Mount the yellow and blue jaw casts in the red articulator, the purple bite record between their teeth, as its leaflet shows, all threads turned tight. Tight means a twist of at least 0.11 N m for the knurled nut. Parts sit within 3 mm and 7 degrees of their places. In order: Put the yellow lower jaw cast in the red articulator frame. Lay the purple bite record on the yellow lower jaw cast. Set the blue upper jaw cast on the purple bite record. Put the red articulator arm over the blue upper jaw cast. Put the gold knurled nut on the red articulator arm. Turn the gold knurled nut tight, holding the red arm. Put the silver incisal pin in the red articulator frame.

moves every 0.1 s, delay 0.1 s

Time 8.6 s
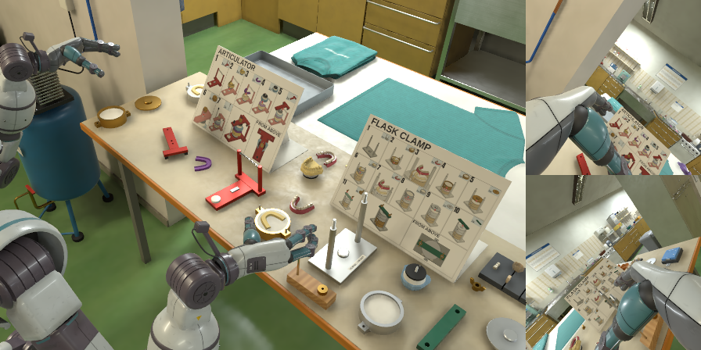C540 R507697444527530591596497472119t521486652i530630654m506630655e435790371 L381671596595530491489504401119t521513652i530370654m506370654e274760578

hold
R500498500 L500498500
R500494500e501495501 L500494500e503496499
R500489500e500491503 L499488499e505491497
R499484499e500486503 L499482499e505486496
R499479499e501482502 L499479499e505482496
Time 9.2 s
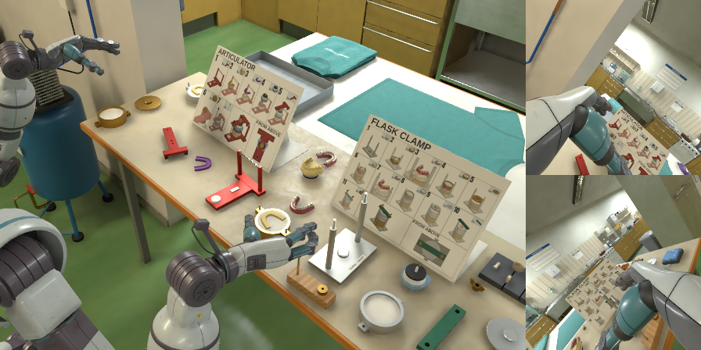C540 R507695444527530592596497472119t521486652i530630654m506630655e436788372 L381668596595530491489505401119t521513652i530370654m506370654e275758577

R500474499e504477502 L500475500e506478497
R500471500e507474502 L500471500e506474499
R500472500500500500500e506475502 L500472500501500500500e505475499
R500475500e503478502 L500475499e503477498
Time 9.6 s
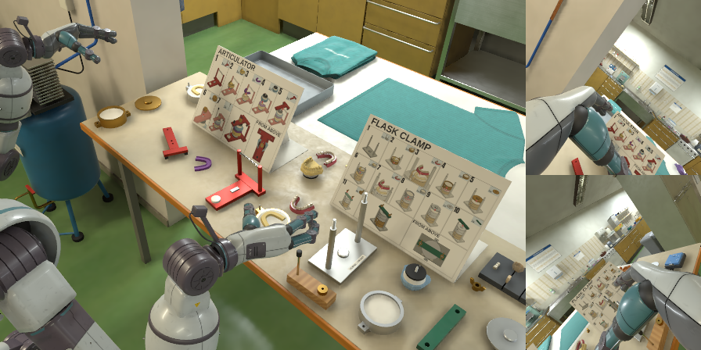C540 R507685444527530592596497472119t521486652i530630654m506630655e437779373 L381658596595530491489504401119t521513652i530370654m506370654e278749576

R500478500e501480503 L500477500e502479497
R500478500e501480503 L500477500e503478497
R500477500e501479503 L500477500e503478497
R500476500e501478503 L500476500e502477497
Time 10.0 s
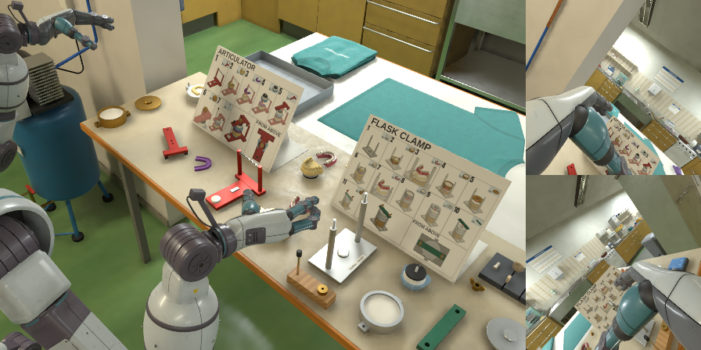C540 R507675444527529592596497472119t521486652i530630654m506630655e439769374 L380648596595530491489506401119t521513652i530370654m506370654e279740575

R500476500e501478503 L500475500e501477497
R500476500501500500500e500478504 L500475500e501476497
R500476500e500479504 L500476499e501477497
R500476500e501478504 L500476499e501477496
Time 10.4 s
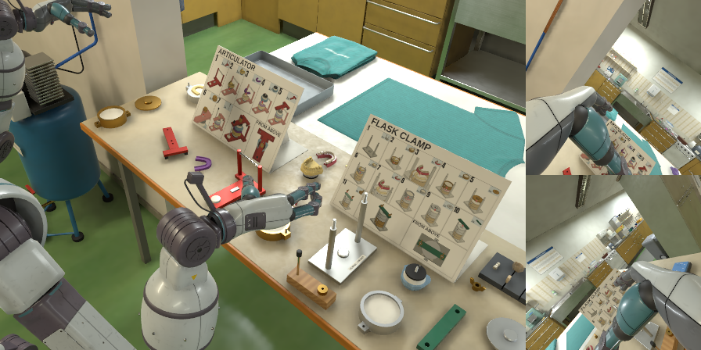C540 R507665444527529592596497472119t521486652i530630654m506630655e439760375 L381637596595530491489506401119t521513652i530370654m506370654e280730574

R500476499e501478505 L500477499e501478496
R500475499e501478505 L500475500e501477496
R500477500e499479505 L500477500e500478494
R499476500e499478506 L499476500e500477494
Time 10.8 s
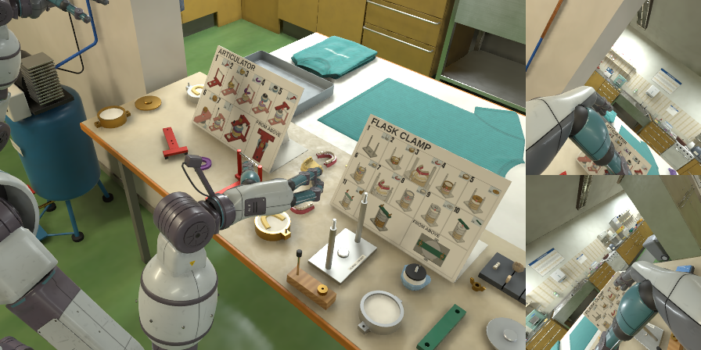C540 R507655444527528592596497472119t521486652i530630654m506630655e439751377 L381628596595530491489506401119t521513652i530370654m506370654e281720573

R499478500e497479506 L499478500e499478492
R500478500e497479506 L500478500e499478491
R500479500e495479507 L501480500e499479490
R500482501e493481509 L501483501e498482488
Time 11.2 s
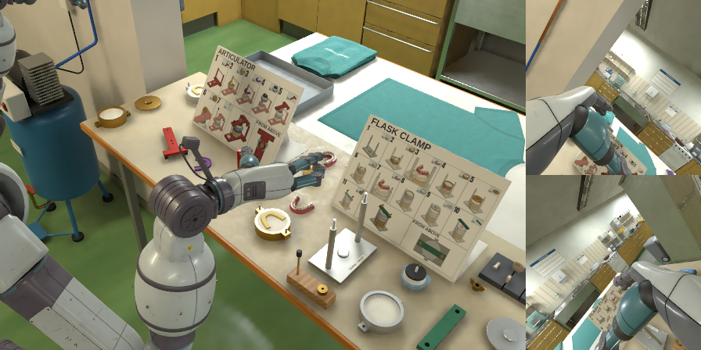C540 R507646444527528592596497472119t521486652i530630654m506630655e439742380 L380618596595530491489505401119t521513652i530370654m506370654e280711570

R501488501499500500500e490486508 L501490502e497487486
R501495502e493492507 Le499494489
R501500501e497498504 L501503502499500500500
Re501500502
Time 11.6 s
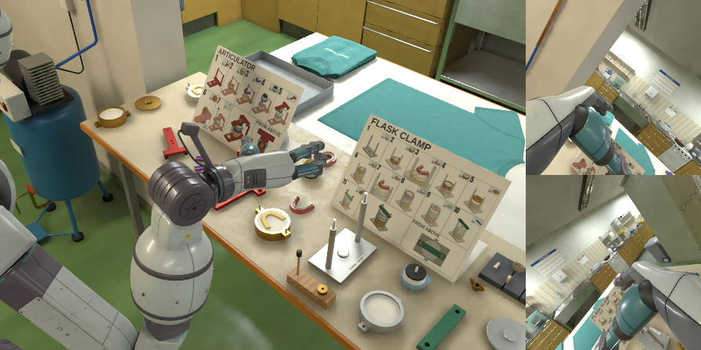C540 R507640444527529592596497473119t521486652i530630654m506630655e435736383 L381613596595530491489506401119t521513652i530370654m506370654e280705565

hold
hold
R499499500
R499499500
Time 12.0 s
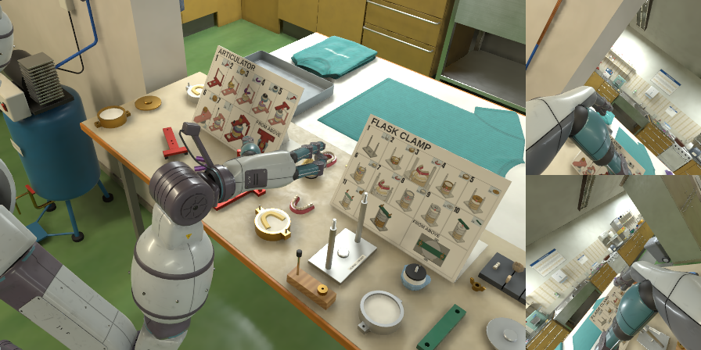C540 R507641444527530592596497473119t521486652i530630654m506630655e435736384 L381614597595530491489505401119t521513652i530370654m506370654e280706564

B501497497
B502492493
B504485488
B505479484
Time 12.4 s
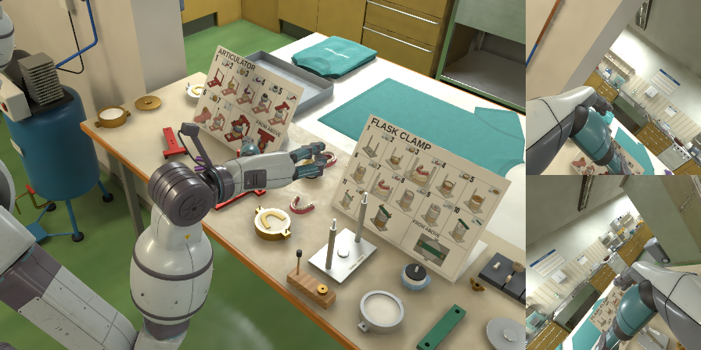C540 R508640443528529591596497472119t521486652i530630654m506630655e436736382 L383614596595530490488505401119t521513652i530370654m506370654e282706564

B506474480
B507470476
B508467473
B508464471
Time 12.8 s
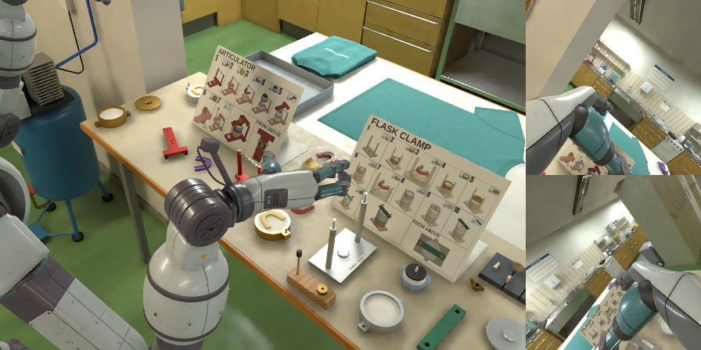C540 R519641428533529590594497467119t521486652i530630654m506630655e443736372 L402614588594530485483505402119t521513652i530370654m506370654e300706562

B508462470
B508461469
B509461469
B509463470
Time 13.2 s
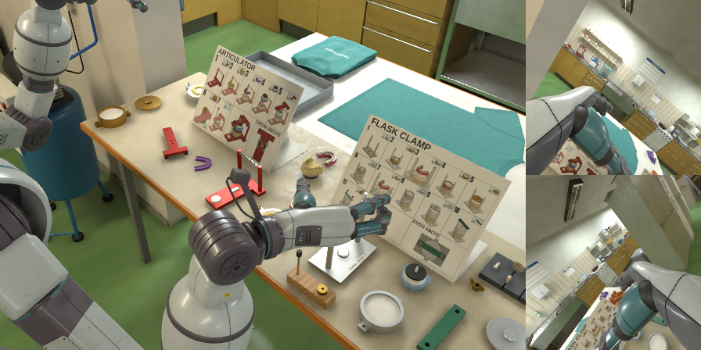C540 R533641406540529587591497459119t521486652i530630654m506630655e453736356 L431614575592530477474505403119t521513652i530370654m506370654e326706558

B508465472
B507468475
B506472478
B505477481
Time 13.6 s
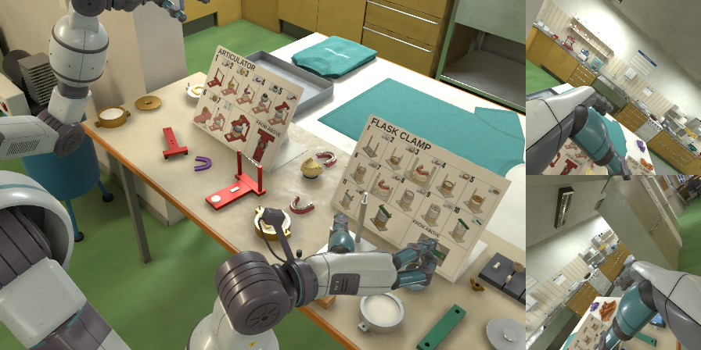C540 R545641383547529583587497452119t521486652i530630654m506630655e461736340 L457614559590530470467505406119t521513652i530370654m506370654e351706551

B504482485
B503487490
B502493495
hold
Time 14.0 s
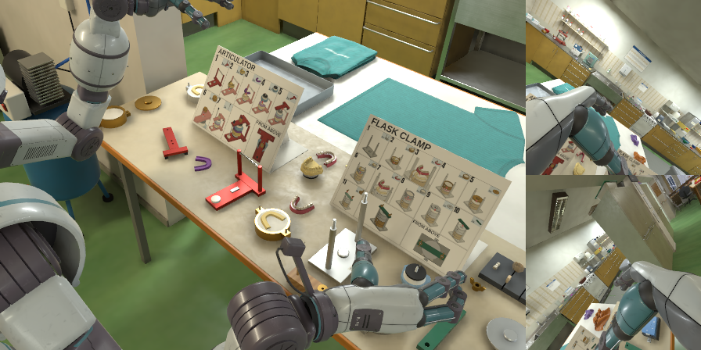C540 R551641369551529581585497448119t521486652i530630654m506630655e465736330 L471614550589530466463505407119t521513652i530370654m506370654e364706546

hold
hold
hold
hold
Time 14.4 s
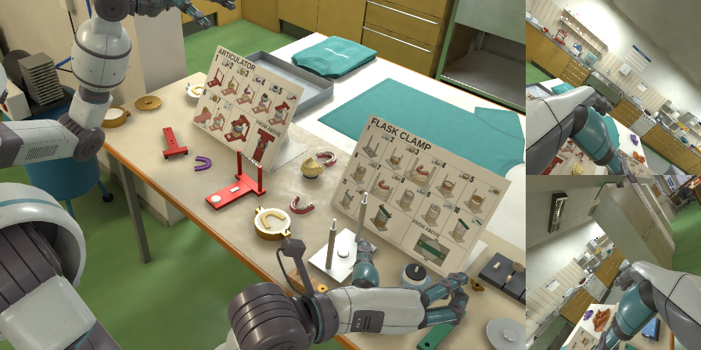C540 R551641369551529581585497448119t521486652i530630654m506630655e465736330 L471614550589530465462505407119t521513652i530370654m506370654e365706546

hold
hold
hold
R499500501 L499501501
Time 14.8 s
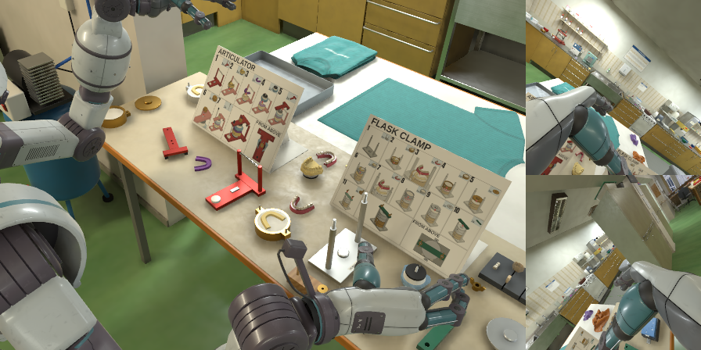C540 R551641369551529581585497447119t521486652i530630654m506630655e465736330 L471614549589530465462505407119t521513652i530370654m506370654e365706546

R499502506t500503501i500497501m500496500 L498505501501501501500
R499505513499499501500t500507501i500493501m500493500 L496510502503503503500
R497508527497499502500t500510501i500490501m500490500 L493519505506505505500
R495512539496499502500t500511500i500490500m500489500 L489529508508507508500
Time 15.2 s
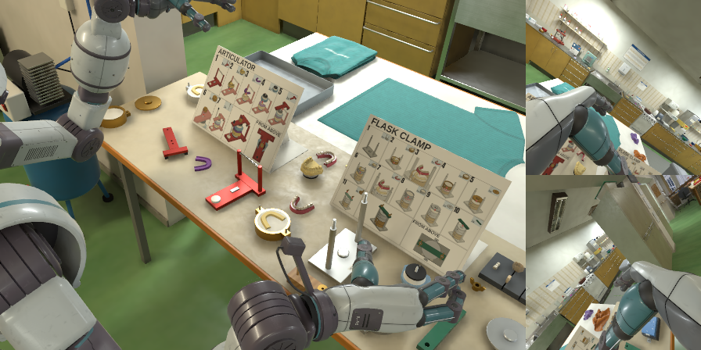C540 R551642371551530581585497448116t521490653i530626655m506627654e465737330 L470616550588532464461506408119t521514652i530370654m506370654e363706546

R493516550496498502500t500502500i500497500m500499500 L485540511511509510500
R493519556496498503500t500510501i500495501m500497500 L482544512513511510500
R492520558495497504500t500502500i500499500 L482548512515512510500
R493521557494497504500t500504500i500497500m500495500 L482549511516512510500
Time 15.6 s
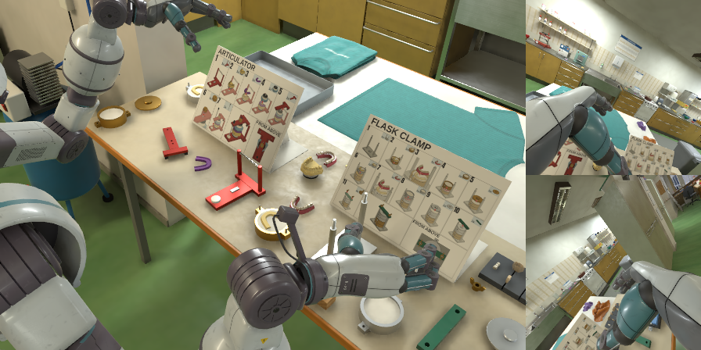C540 R549648390548536580586497450099t522499653i530617655m506620655e466738333 L465631553578548461449514415119t521514652i530370654m506370654e349710548

R493522556495497503500i500499499m500495500 L482551510517512509500
R493523556495498503500t500503500m500499500e509498512 L482552509517512508500
R493523557495498503500t500517500i500491501m500495500 L482554510518513507500
R493523557495497503500t500499500i500499500m500499500 L481554511519513506500
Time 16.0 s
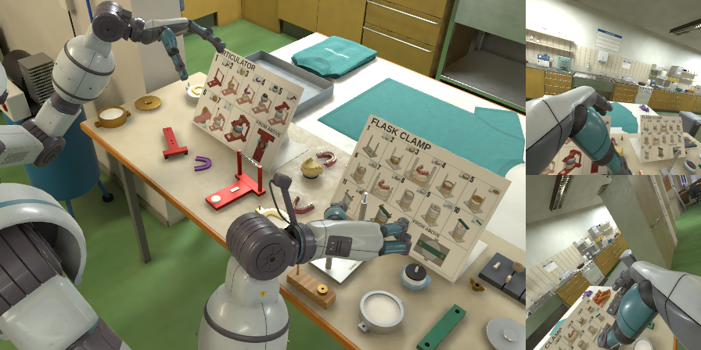C540 R546658413543544578588498453091t522503654i530614655m506614654e469737338 L457653557564567463434525430119t521514652i530370654m506370654e331713548

R493524556495497503500t500496500 L481555511519513505500
R493524555495497503500 L481555510519513504500
R494524554494497503500e510499526 L481555509519513502500e462513483
R494525554494498503500e509499527 L481554508519512500500
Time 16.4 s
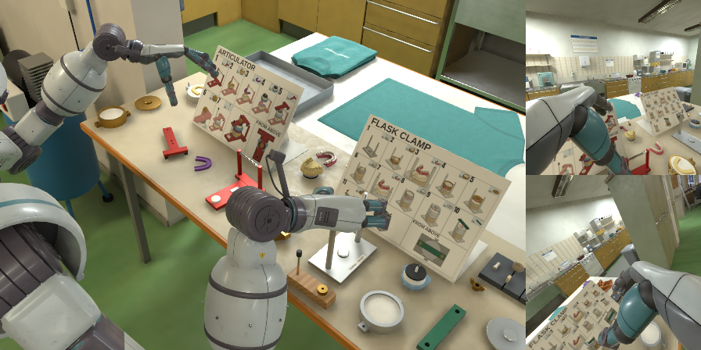C540 R543668436539552576590498456088t521504654i530613655m506613654e473737348 L449676562553580473420536452119t521514652i530370654m506370654e314717544

R494526553495498503500e506500530 L481553508519512499500
R493526554495497503500e504502533 L482552508519512498500
R493527553495497503500e502503533 L482552508518511497500
R493527554495498502500e501502534 L483550508516510497500
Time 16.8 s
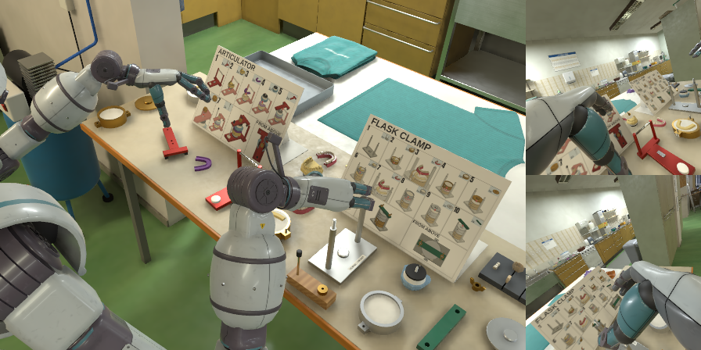C540 R540679458534559573591498459089t521503654i530613655m506613654e476737360 L441698566551585487415547478119t521514652i530370654m506370654e299722536

R494527553495498502500e500502534 L484544507513509497500
R494528552495498503500e498501535 L487537506510507497500
R494529551495498503500e497502534 L491528504507505498500
R494529551495498502500e496501534 L495518503
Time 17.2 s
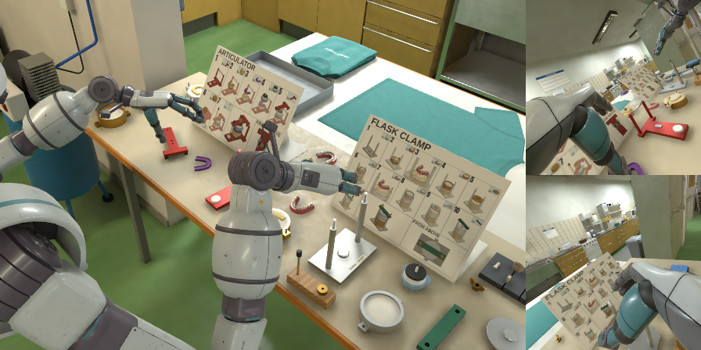C540 R538690480530566569592499461089t521503654i530613655m506613654e476738374 L435716570554584497416554498119t521514652i530370654m506370654e289726527

R494531552495497502500e495500533 L497508501501501500500
R494531552495497502500e494499533 L499502500
R494532551495498502500e494499533
R494534550495498502500e493499533
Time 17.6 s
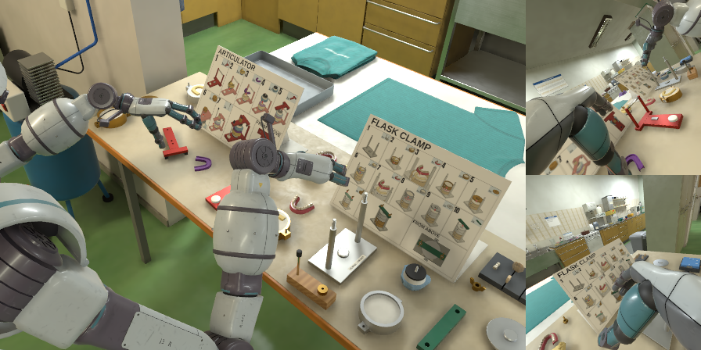C540 R535703501525572565594499465089t521503654i530613655m506613654e475738388 L433721570555584499416555502119t521514652i530370654m506370654e288728525

R494535550495498502500e492498533
R494535550495497502500e491496533
R494537548495498502500e491496532
R494539546495498502500e499491527
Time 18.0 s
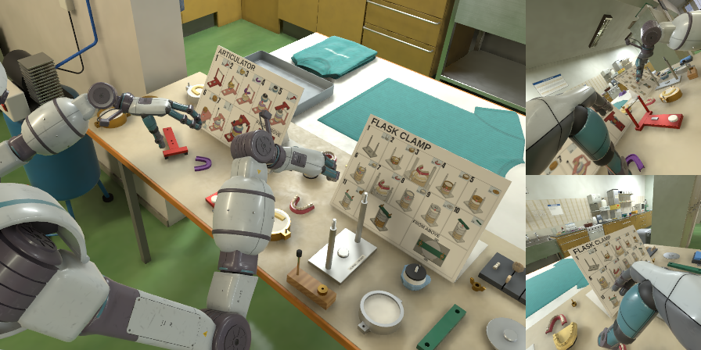C540 R533717521521577560595499468089t521503654i530613655m506613654e472737402 L433721570554584499416555502119t521514652i530370654m506370654e288728525

R495537540496498502500e507487519
R497531534e511485514
R498523523499499501500e512486507
R499515514e508491504
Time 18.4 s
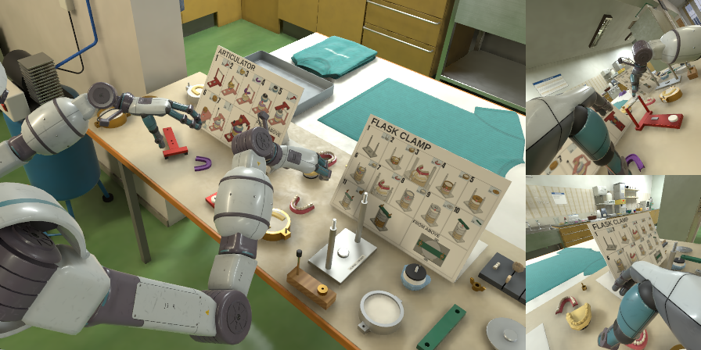C540 R531732538518581555595500470089t521503654i530613655m506613654e473732412 L433721571555584499416555502119t521514652i530370654m506370654e288728525

R500506505e504496502
hold
R500499500500500500500
hold
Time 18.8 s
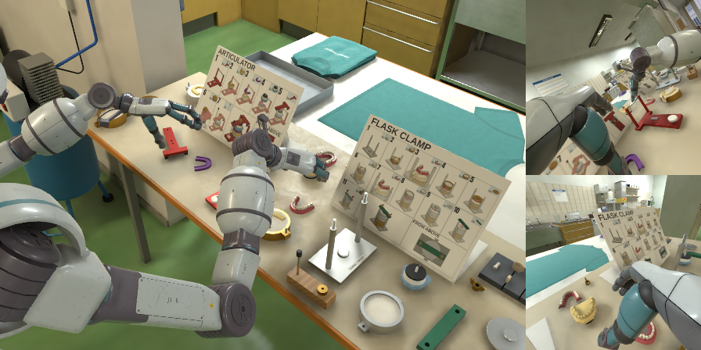C540 R530737542517582555595500470089t521503654i530613655m506613654e475730413 L433721570554584498416555502119t521514652i530370654m506370654e288728525

R500500500
hold
hold
hold
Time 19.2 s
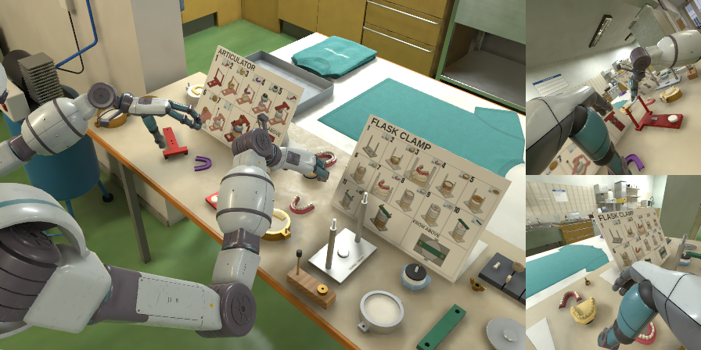C540 R530736542517582555595500470089t521503654i530613655m506613654e475730413 L433721570555584498416555502119t521514652i530370654m506370654e288728525

R502501503
R504502507
R506504514
R509507519
R511509524
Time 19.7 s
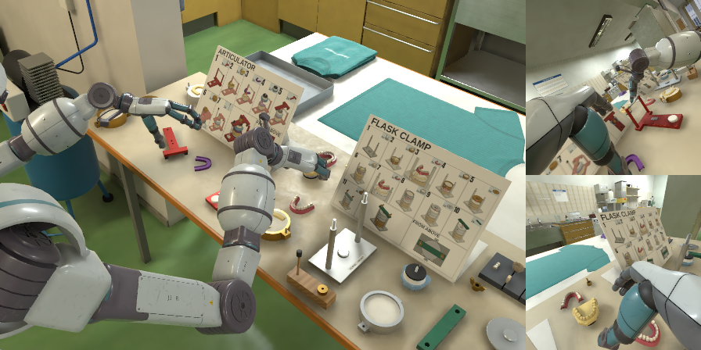C540 R532737545517582555595500470089t521503654i530613655m506613654e475728415 L433721570555584499416555502119t521514652i530370654m506370654e288728525

R513509527500499500500
R513509528e500486522
R512511525e500487521
R510513520e498491516
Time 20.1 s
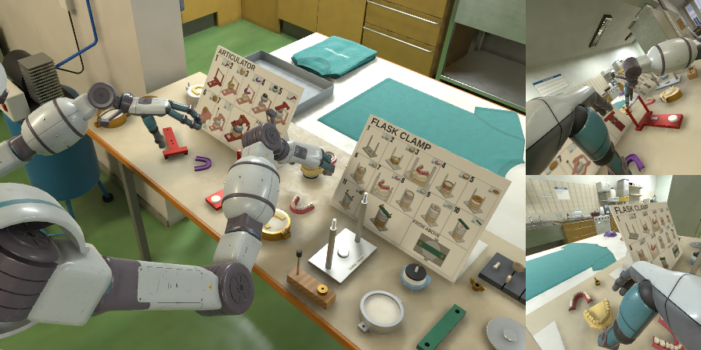C540 R537741555516582554596500471089t521503654i530613655m506613654e474724425 L433721570555584499416555502119t521514652i530370654m506370654e288728525

R507516514e496495511
R503517508
R501517503
R500514500
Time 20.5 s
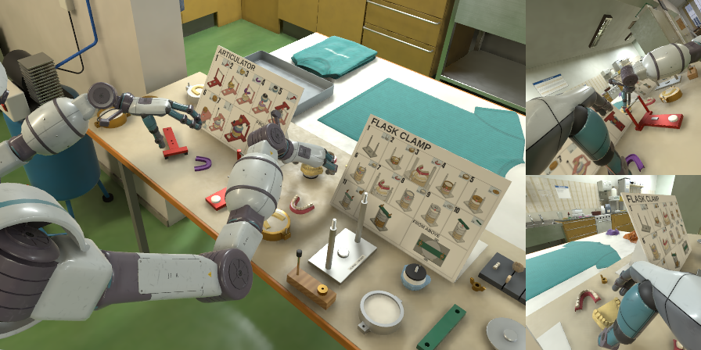C540 R540747562516582554596500471089t521503654i530613655m506613654e473721430 L433721570555584499416555502119t521514652i530370654m506370654e288728525

R500509500
hold
hold
hold
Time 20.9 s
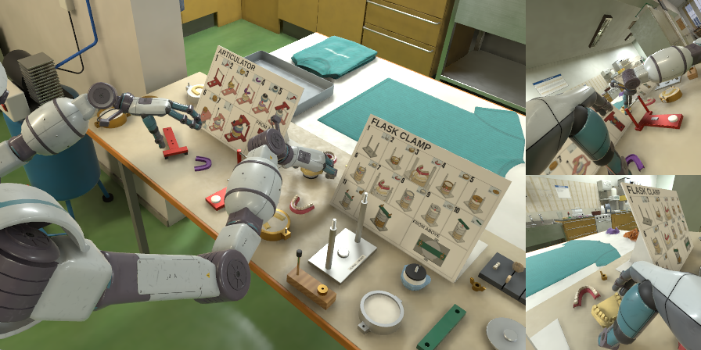C540 R540751562516582555596500471089t521503654i530613655m506613654e472722430 L433721570555584499416555502119t521514652i530370654m506370654e288728525

Rt500501500i500497500m500496500
Rt500505500i500493500m500493500
R500501500t500508500i500490500m500490500
Rt500510500i500489500m500490500
Rt500509500i500490500m500489500
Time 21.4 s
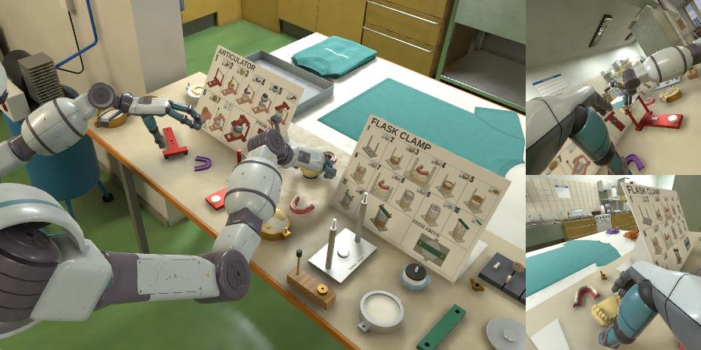C540 R540751562516582555596500471078t522508654i530606655m506606654e472722430 L433721570555584498416555502119t521514652i530370654m506370654e288728525

Rt500509500i500490500m500489500
Rt500500499i500499500m500500499
Rt500508499i500496499m500500499
Rt500516499i500493499m500498499
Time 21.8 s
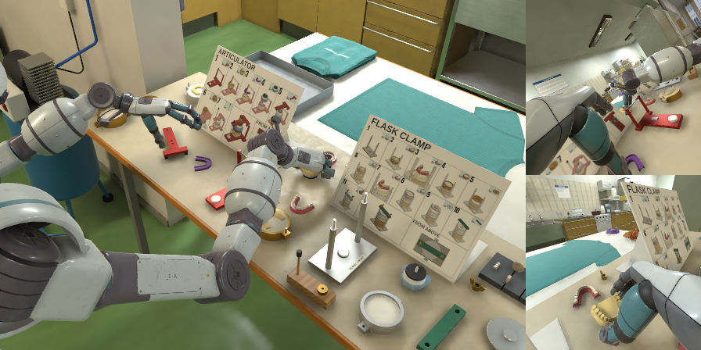C540 R540751562516582555596500471068t522511654i530599655m506598655e472722430 L433721570555584498416555502119t521514652i530370654m506370654e288728525

Rt501518499i500490499m500495499
Rt501519499i499488499m500491499
Rt501517498i499489499m501489499
Rt501514498i499487498m501490499
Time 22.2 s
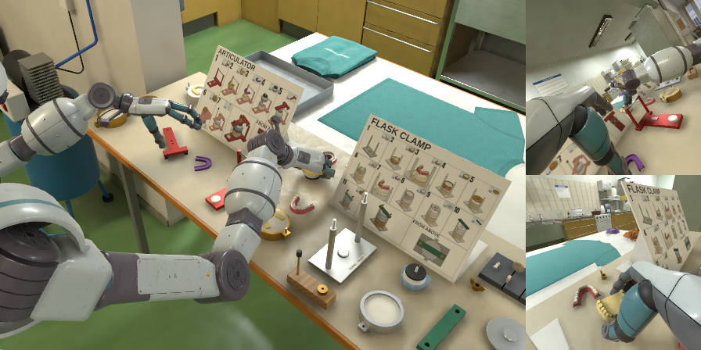C540 R540752562516582555596500471055t521520653i530595654m505597654e472722430 L433721570555584498416555502119t521514652i530370654m506370654e288728525

Rt501515498m501490499
Rt501516498
Rt501517498i500490499m500493499
hold
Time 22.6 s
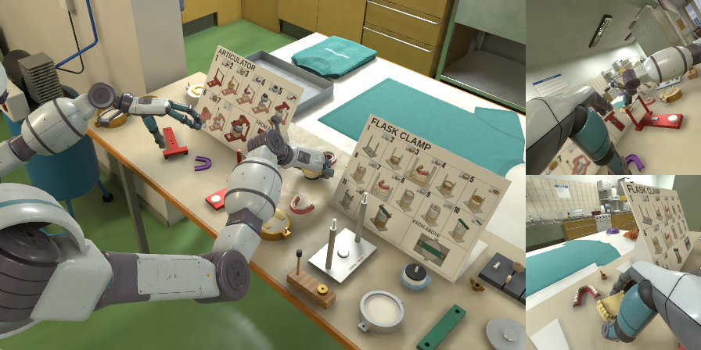C540 R540751562516582555596500471054t521519653i530592654m506594654e472722430 L433721570555584498416555502119t521514652i530370654m506370654e288728525

Rt501509499i500495499m500497499
Rt500500499i499500500m501500500
Rt500499500i500501500
Rm500501500
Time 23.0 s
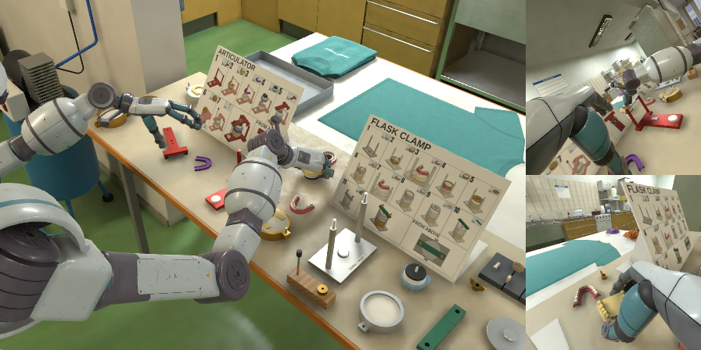C540 R540751562516582555596500471055t521518653i530592654m505594654e472722430 L433721570555584498416555502119t521514652i530370654m506370654e288728525

Rt500500501i500501500m500501500
Ri500502500m500502500
Rt501496500i500506500m500506500
Rt501492500i500510500m500511500
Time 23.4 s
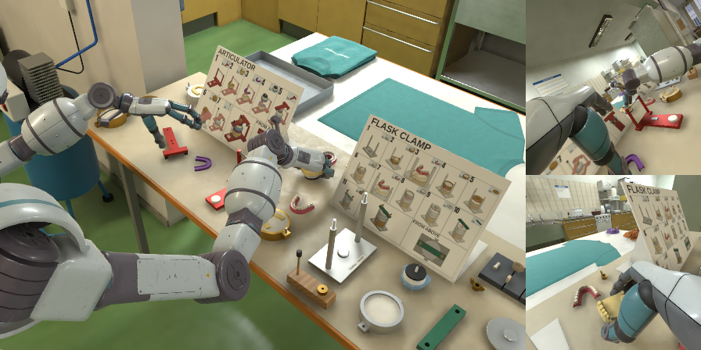C540 R540751562516582555596500471059t521516654i530594655m506596655e472722430 L433721570555584498416555502119t521514652i530370654m506370654e288728525

Rt500490499i500512500m500515499
Rt500490500i500512500m501517499
Rt500490500i500512500m501516499
Rt500490500i500511500m500509500
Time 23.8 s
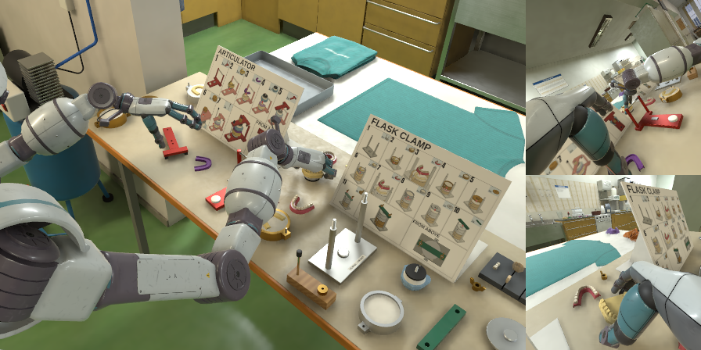C540 R540751562516582555596500471083t521506653i530607655m506612654e472722430 L433721570555584498416555502119t521514652i530370654m506370654e288728525

Rt500492500i500509500
Rt500496500
hold
hold
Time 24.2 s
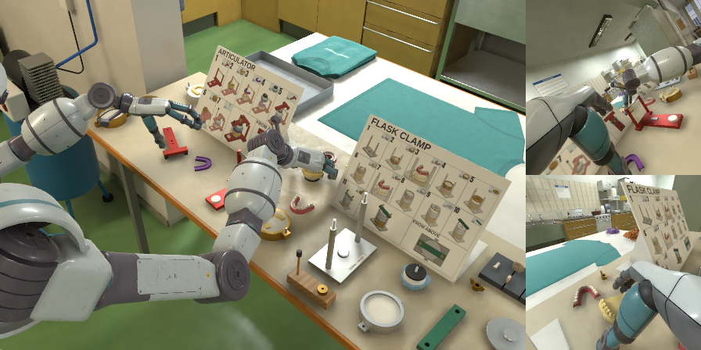C540 R540751562516582555596500471105t521495653i530620655m506621654e472722430 L433721570555584498416555502119t521514652i530370654m506370654e288728525

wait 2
R500497500
R500493500
R500486500
R500482500500498500500
R501480500498495500500
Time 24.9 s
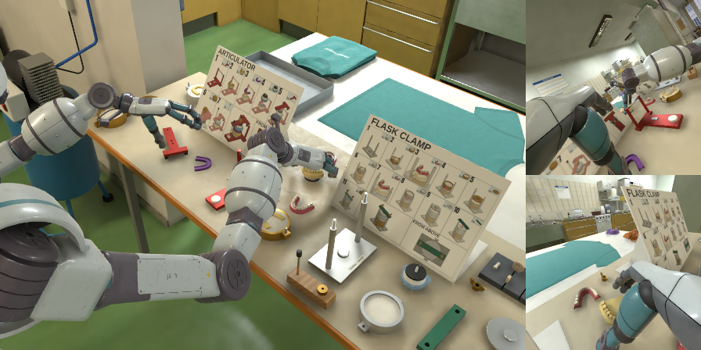C540 R540749562516582555596500471105t521495653i530620655m506621654e472722430 L433721570555584498416555502119t521514652i530370654m506370654e288728525

R502482499495492501500t500501500i500499500m500497501
R502485500493487501500t500504500i500495500m500494501e517487495
R503490500491483501500
R503495500489479501500t500504500m500497500
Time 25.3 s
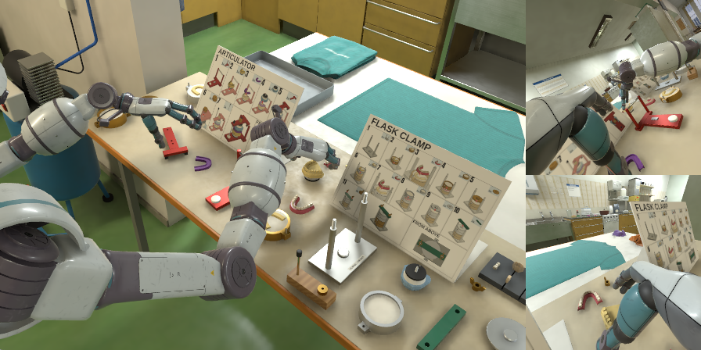C540 R540741562510585551598499482101t521497654i530618655m506618655e476718429 L433721570555584498416555502119t521514652i530370654m506370654e288728525

R503495501488478500500t500503500i500498500
R503495501488477499500t500500499i499500500
R502495501488476499500t500501500i500498500m500499500
R502497500488476498500t500499500i500501500m500500499
